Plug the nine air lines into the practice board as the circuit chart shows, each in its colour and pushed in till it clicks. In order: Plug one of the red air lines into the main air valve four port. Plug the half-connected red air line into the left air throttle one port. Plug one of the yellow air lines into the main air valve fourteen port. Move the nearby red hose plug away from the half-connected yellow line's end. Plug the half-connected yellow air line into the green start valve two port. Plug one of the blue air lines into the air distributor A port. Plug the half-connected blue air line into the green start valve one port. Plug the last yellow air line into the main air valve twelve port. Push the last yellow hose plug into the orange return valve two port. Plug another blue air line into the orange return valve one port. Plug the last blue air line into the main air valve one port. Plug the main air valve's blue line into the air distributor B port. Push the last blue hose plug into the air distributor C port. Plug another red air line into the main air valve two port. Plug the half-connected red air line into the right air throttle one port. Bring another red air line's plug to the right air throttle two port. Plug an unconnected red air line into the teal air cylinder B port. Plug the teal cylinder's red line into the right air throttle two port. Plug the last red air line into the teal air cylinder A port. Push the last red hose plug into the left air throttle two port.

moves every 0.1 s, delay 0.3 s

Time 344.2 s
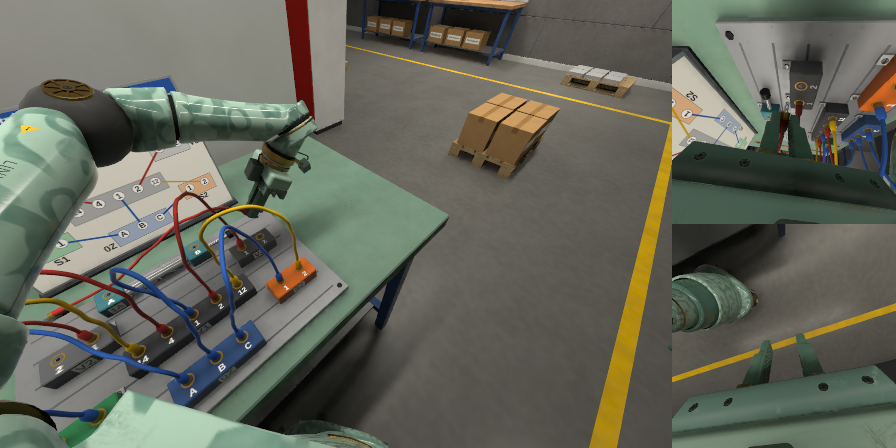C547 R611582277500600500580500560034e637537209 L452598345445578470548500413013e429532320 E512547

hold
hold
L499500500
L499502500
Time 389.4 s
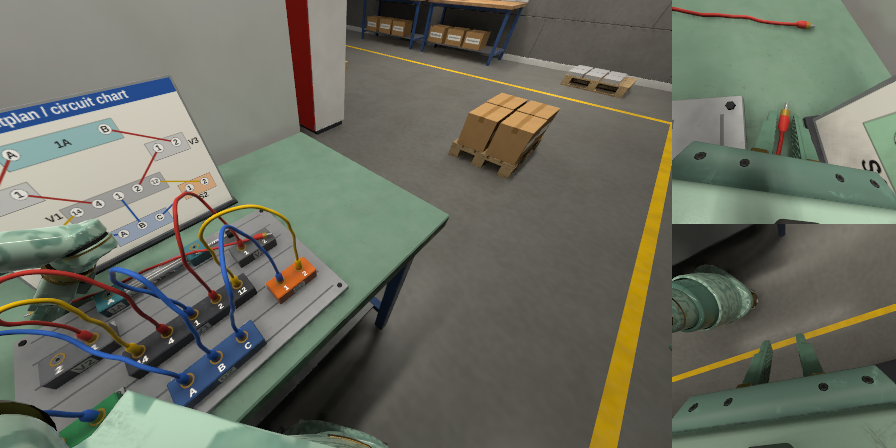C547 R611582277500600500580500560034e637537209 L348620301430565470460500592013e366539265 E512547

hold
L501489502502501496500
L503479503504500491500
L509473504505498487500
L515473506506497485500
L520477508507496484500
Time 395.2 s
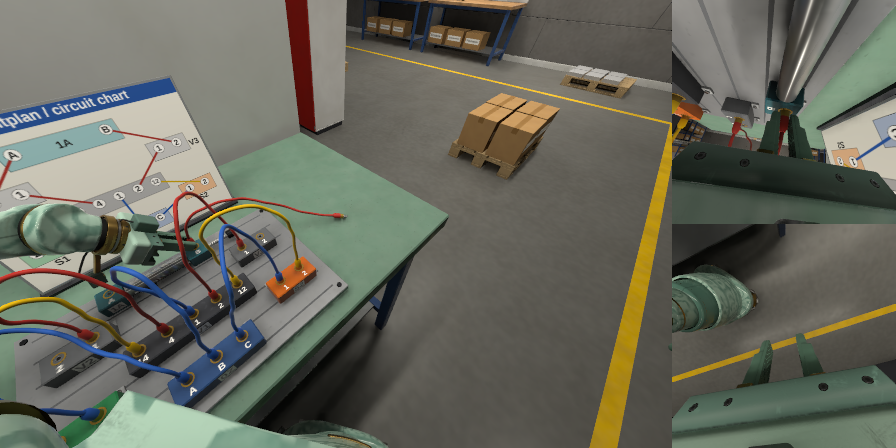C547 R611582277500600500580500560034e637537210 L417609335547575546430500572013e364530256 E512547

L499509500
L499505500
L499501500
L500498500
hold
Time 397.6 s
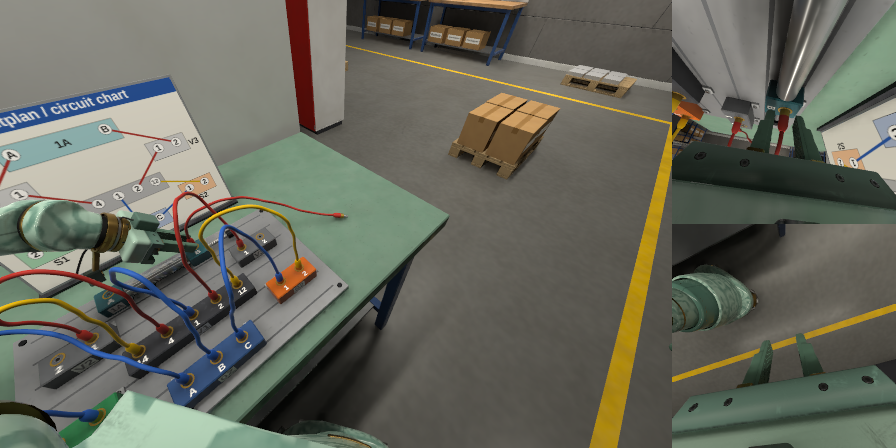C547 R611582277500600500580500560034e637537209 L417608335546577544430501572027e364529255 E512547

L483479484500500501500
L481476482499500502500
L479472481497500503500
L476470479495500505507
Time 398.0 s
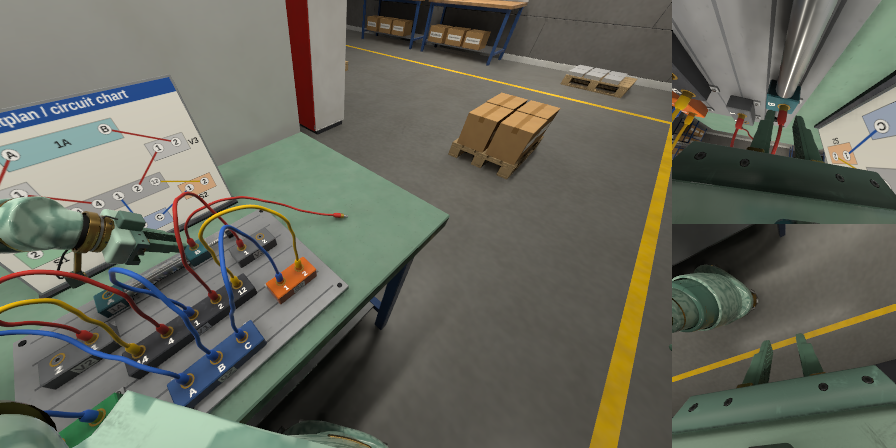C547 R611582277500600500580500560034e637537209 L412602330546577544430500572027e364523248 E512547

L470474476494500506500
L466479472493500507500e509481472
L464481471493500507500
L466482473494500507500
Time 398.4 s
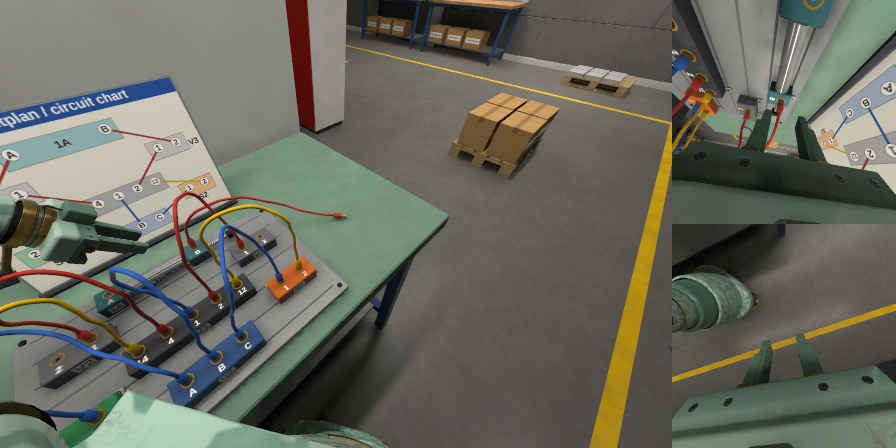C547 R611582277500600500580500560034e637537209 L401590320540583539430500571034e367512236 E512547

L474484479495501505500
L483487486496501504500
L491493494
hold
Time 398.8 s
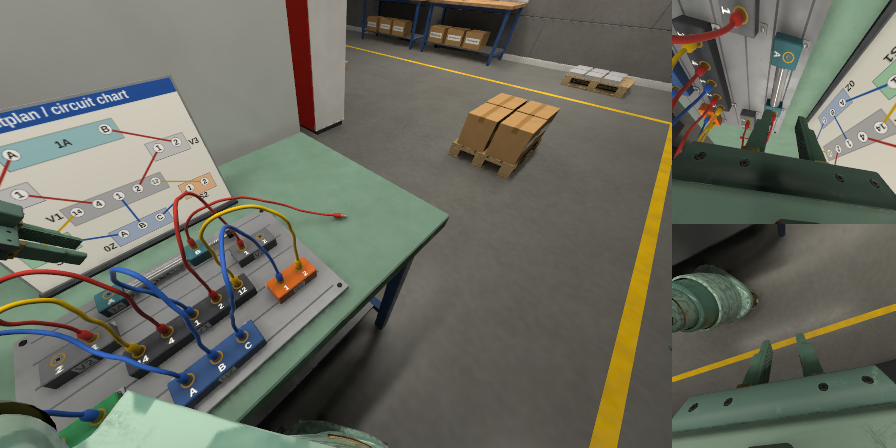C547 R611582277500600500580500560034e637537209 L387583309532589532430499572034e372505226 E512547

hold
L500500500
B500500504
B500500513
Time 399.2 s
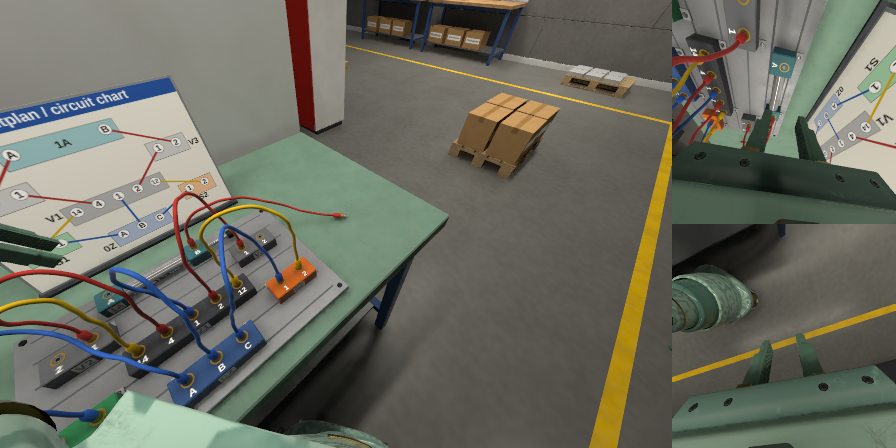C547 R611582277500600500580500560034e637537209 L385581307530591530430499572034e373503225 E512547

B500500526
B500500539
B500500551
B500500560
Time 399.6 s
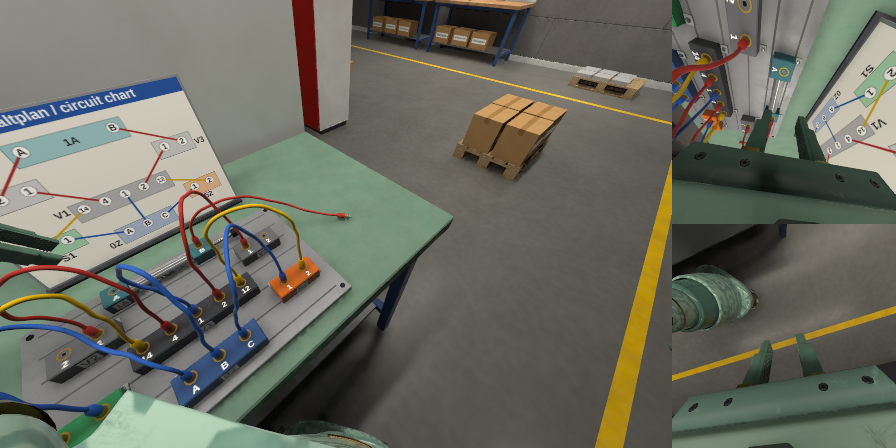C547 R611582277500600500580500560034e637537209 L385581307530591530430499572034e373503225 E512547

B499500566
B499501571
B500501573
B500500573
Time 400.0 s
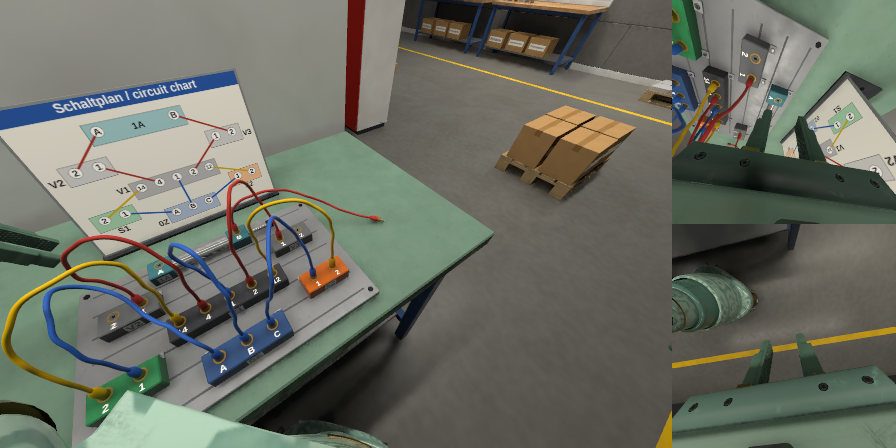C547 R611582277500600500580500560034e637537209 L385581307530591530430499572034e373503224 E512547

B500500570
B500500565
B500500557
B500500547
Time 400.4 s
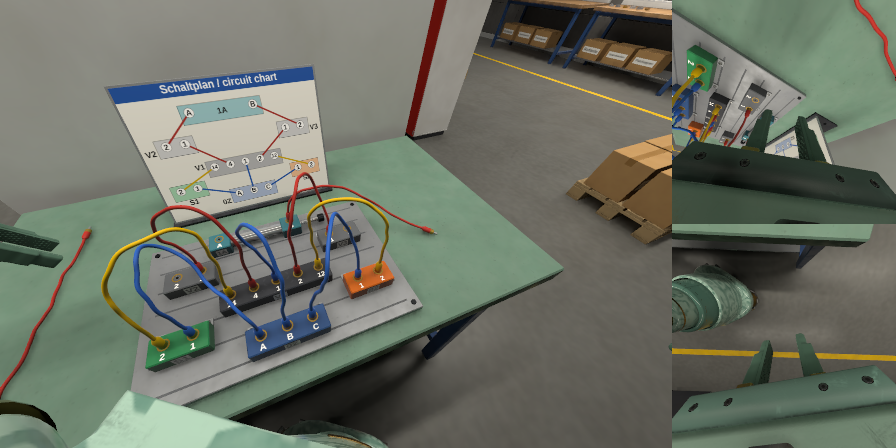C547 R611582277500600500580500560034e637537209 L385581307530591530430499572034e373503225 E512547

B500500537
B500500524
B500500511
hold
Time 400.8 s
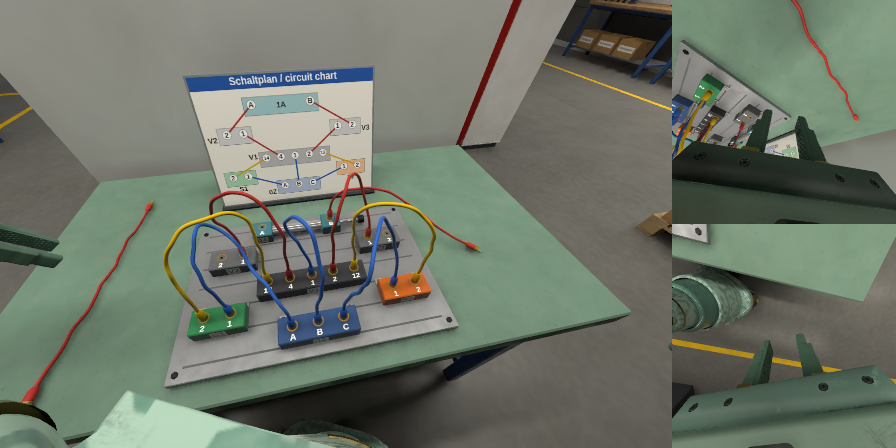C547 R611582277500600500580500560034e637537209 L385581307530591530430499572034e373503225 E512547

hold
R497504511497498498500
R493508523494495496500
R489511534492493493500
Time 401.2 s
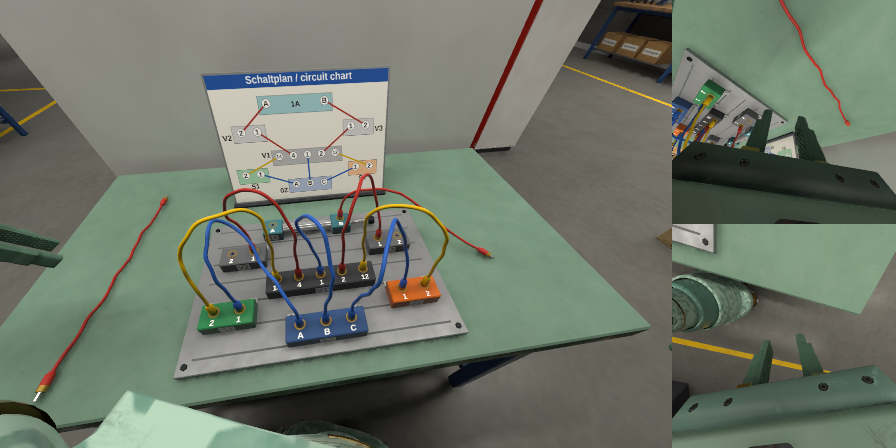C547 R611582277500600500580500560034e637537209 L385581307530591530430499572034e373503225 E512547

R487512543491491492500
R486512547491490491500
R486511547492490490500
R486509548492490490500
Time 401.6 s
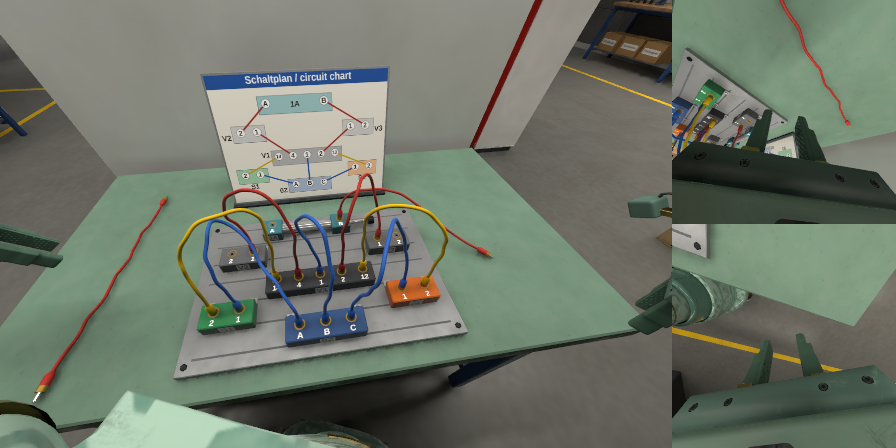C547 R606587291509599489574501568034e635525233 L385581307530591530430499572034e373503225 E512547

R486508548492490490500
R485510549493490489500
R485512548493490489500
R485515546494490489500
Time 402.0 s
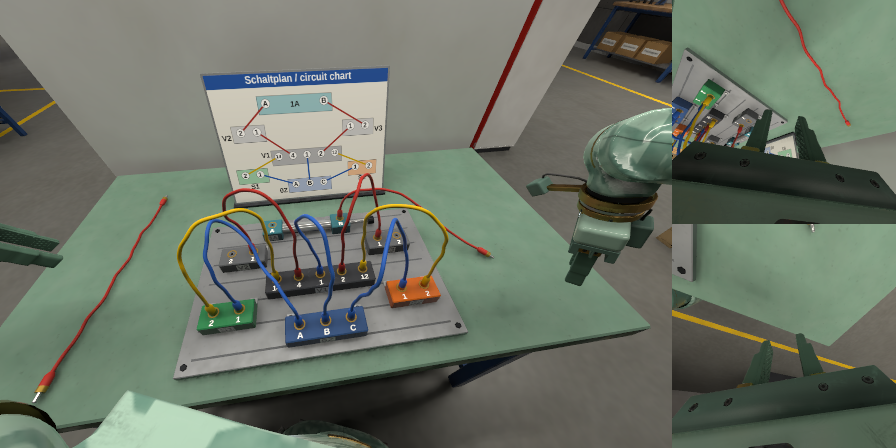C547 R600592312526594478562501578034e621519263 L385581307530591530430499572034e373503225 E512547

R485520544495490489500
R488529536496492491500
R491535526497494493500
R496533515499496495500
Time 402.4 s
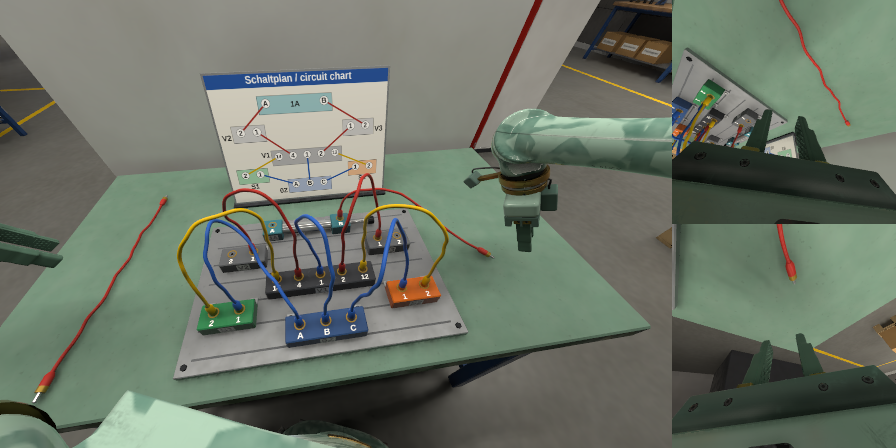C547 R593599332545585473550501586034e599526285 L385581307530591530430499572034e373503225 E512547

R499526506
R500514501
R500504500
hold
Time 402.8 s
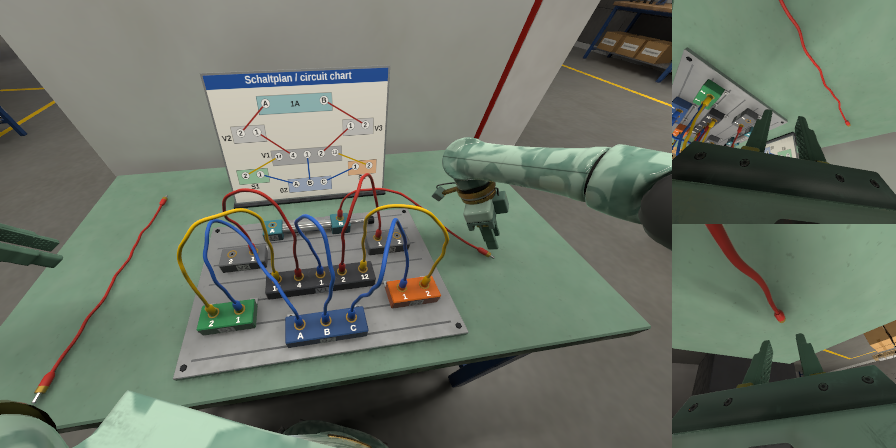C547 R590613339552581473545500589034e587539291 L385581307530591530430499572034e373503224 E512547

hold
R500501500
R500503500500499501500
R500505500500498502500
R500505500501498502500
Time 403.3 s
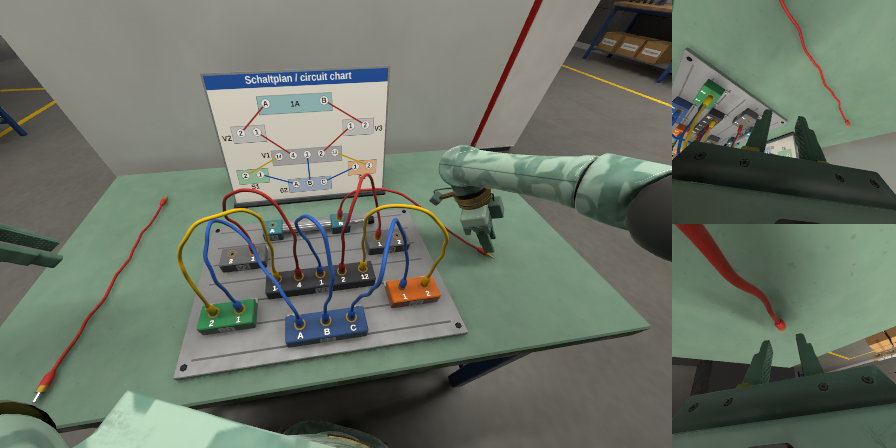C547 R590614339552581474545500589034e587540292 L385581307530591530430499572034e373503225 E512547

R499505500501498501500
R499505500501498501500
R499505500
R500505500500499501500
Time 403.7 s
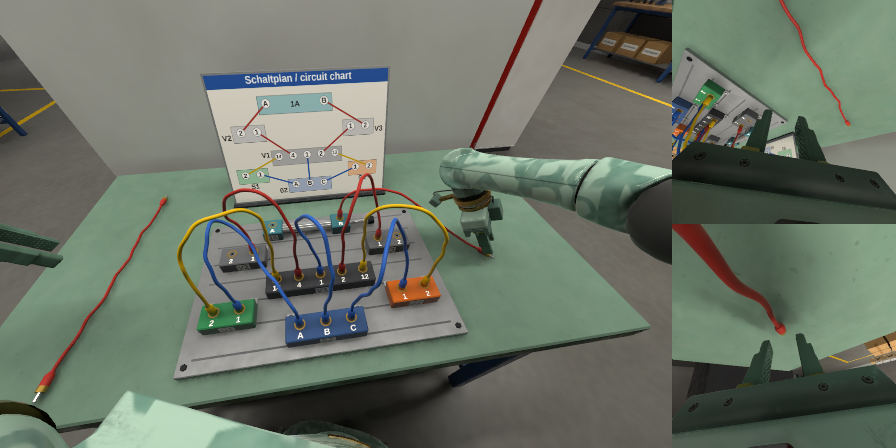C547 R590617339551583476543500590034e588541291 L385581307530591530430499572034e373503225 E512547

R500505500
R500505499
R500505499
R500505500
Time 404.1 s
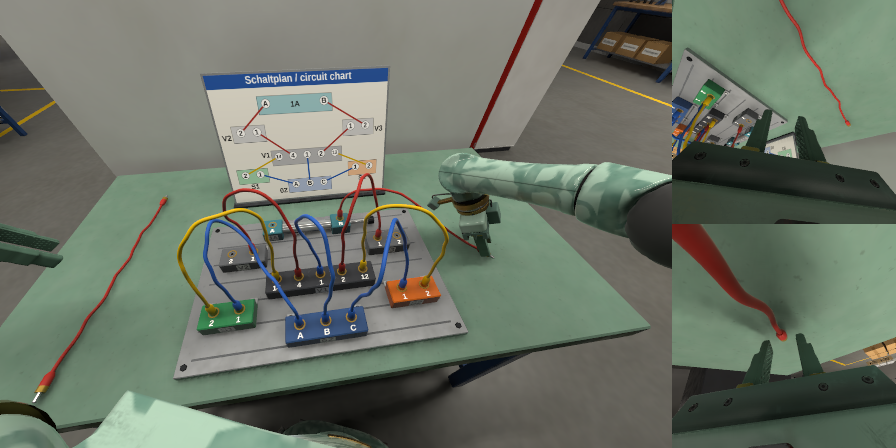C547 R589619340550583477541500591034e588543291 L385581307530591530430499572034e373503225 E512547

R500505500
R500505500
R500505500
R500505500
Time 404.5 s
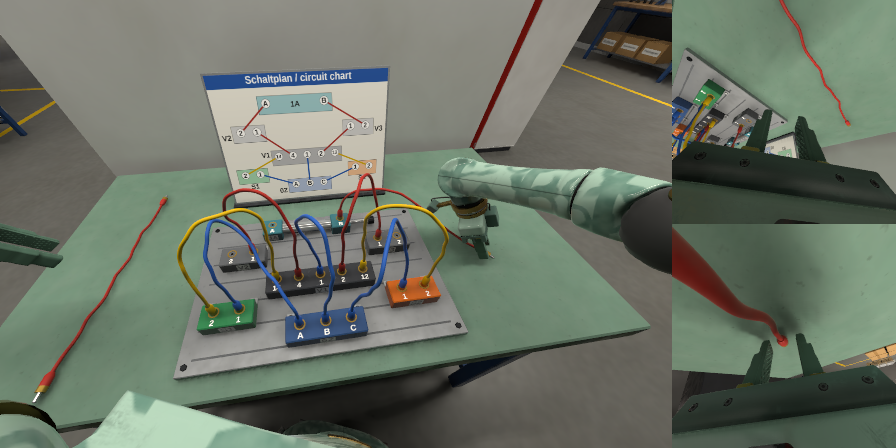C547 R589622340550583477541500591034e588545291 L385581307530591530430499572034e373503225 E512547

R500505500e498499500
R500500500500500500497e500500500
R500500500500500500497
hold
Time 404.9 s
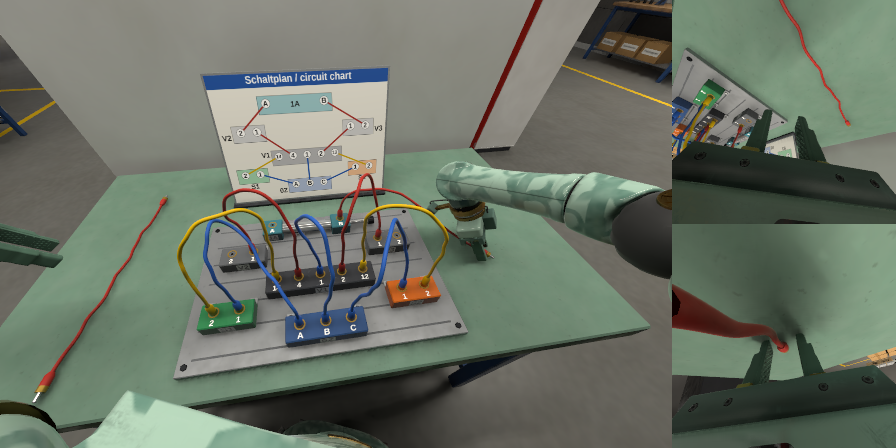C547 R589623340550583477541500591034e587545292 L385581307530591530430499572034e373503225 E512547

hold
hold
hold
R500500499501500501469
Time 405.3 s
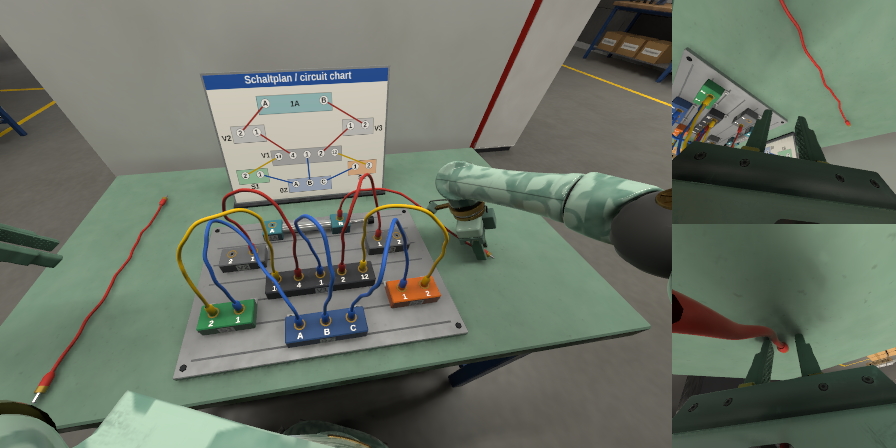C547 R589623340550583477541500591031e587546291 L385581307530591530430499572034e373503225 E512547

hold
hold
hold
hold
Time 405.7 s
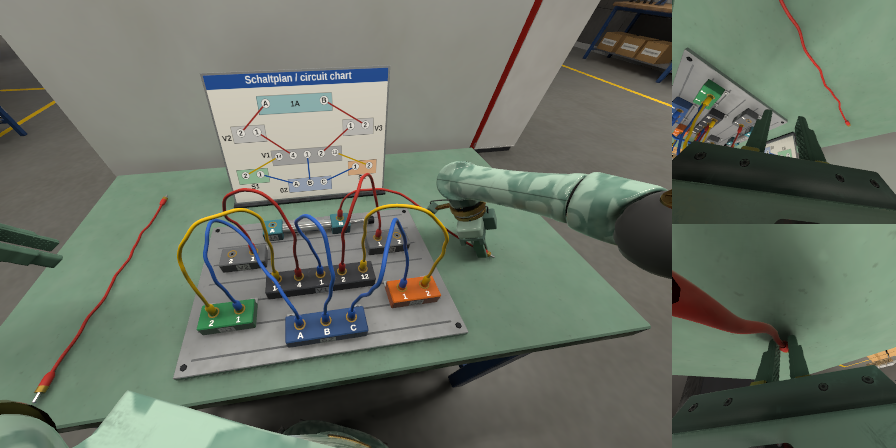C547 R589623340550584478541500591013e588545291 L385581307530591530430499572034e373503225 E512547

hold
R499488500500500501500
R498475500501500503500
R495468499503500506500
R490467498504500510500
R483471498505500513500
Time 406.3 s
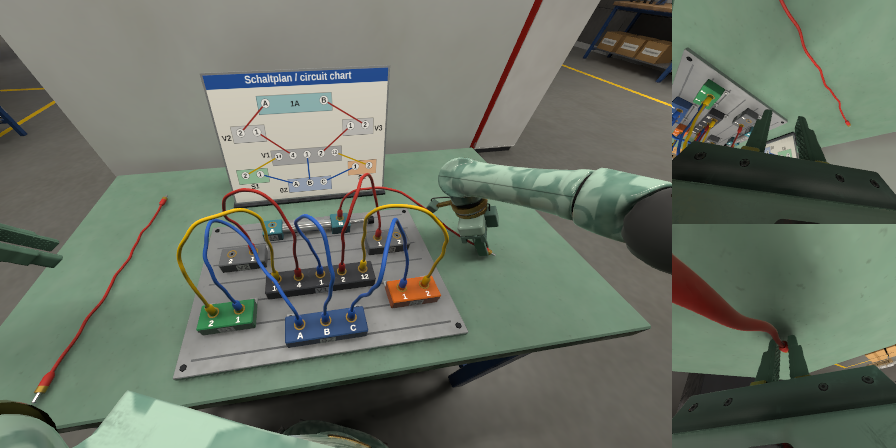C547 R589618340548585479541500591013e590541290 L385581307530591530430499572034e373503224 E512547

R477477499507500516500
R474480499507499517500
R473481498507499517500
R473482498508500518500
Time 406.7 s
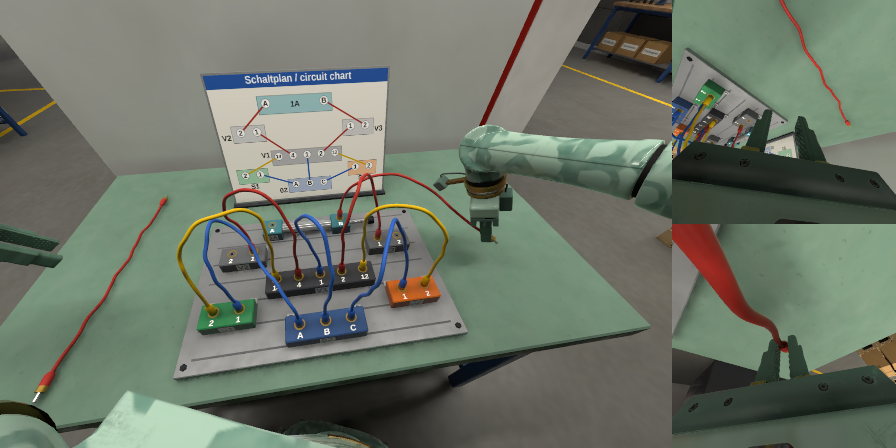C547 R582605339531594487541500591013e599532286 L385581307530591530430499572034e373503225 E512547

R472482499508500518500
R472483500507500517500
R471485502507499517500
R470487503508499518500
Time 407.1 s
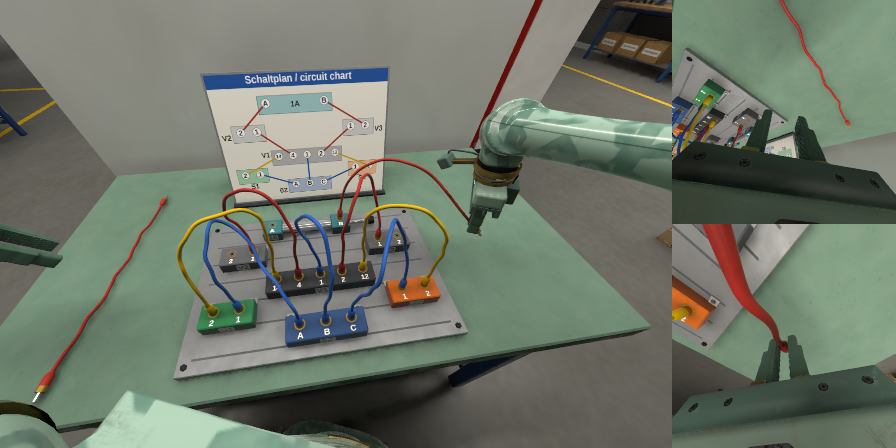C547 R569597339505600498540500592013e607530280 L385581307530591530430499572034e373503225 E512547

R469489504508499518500
R468493506507499518500
R467497508507499518500e502513499
R466501509508498517500
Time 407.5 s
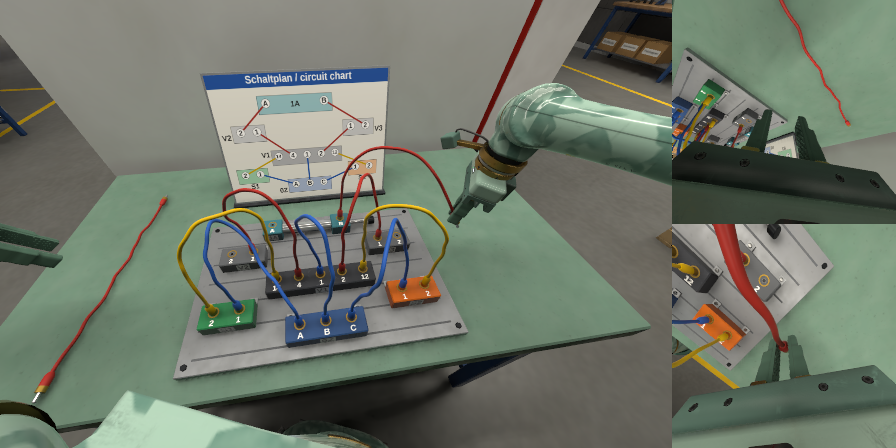C547 R556591340478597509539500592013e611533277 L385581307530591530430499572034e373503225 E512547

R467505509508498517500
R471515508507498517500
R476524507506499515500
R485526504504499510500
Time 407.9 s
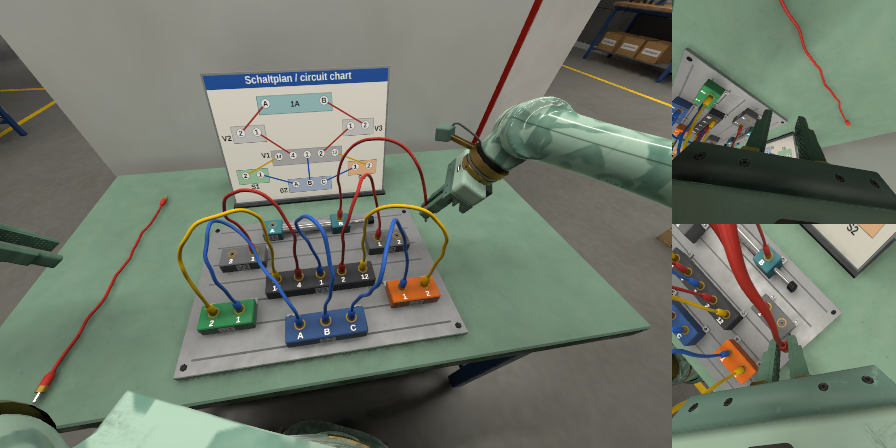C547 R541591344454587519537500593013e612541276 L385581307530591530430499572034e373503225 E512547

R493522501
R498513500501500501500
hold
hold
